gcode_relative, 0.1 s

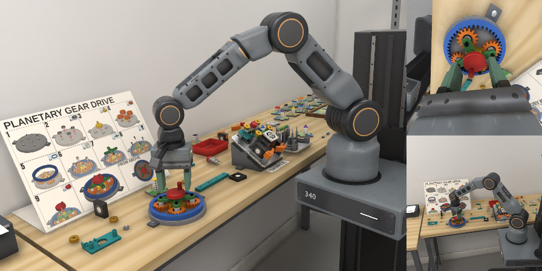R 510 -222 78, 0 0 -100, 70 -71 0, 55. Base. Camera 1013 544 482, -59 -75 -29, -77 63 -7

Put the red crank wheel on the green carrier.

G91 G1 X-5.0 Y2.2 Z17.4 A0.0 B0.0 C0.0 S70.8
